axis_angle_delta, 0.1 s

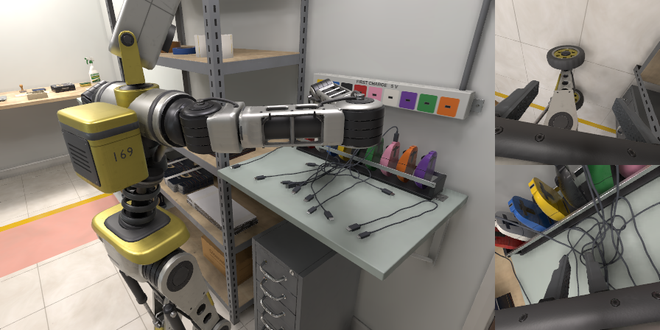R 530 -280 1054, 51 7 -86, -38 -88 -29, 23. L 145 335 523, -23 -31 -92, 96 -24 -16, 110. Base. Camera -333 -665 1408, 68 59 -43, 64 -77 -3

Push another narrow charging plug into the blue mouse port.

right position: -3.7 2.5 -2.1; rotation: 0.47 0.86 -0.20 20.9
left position: 0.0 0.1 0.0
base: 0.0 0.0 0.0
